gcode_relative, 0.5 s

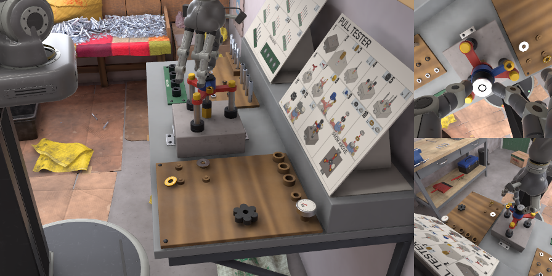R 506 -54 225, 0 0 -100, -64 -76 0, 30, tips 0 -29 176, 30 100 174, 0 24 178, -30 101 174. Camera 220 -1124 716, 22 81 -55, 97 -26 0

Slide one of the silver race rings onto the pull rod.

G91 G1 X0.3 Y0.2 Z-15.7 A0.0 B0.0 C0.0 S14.6
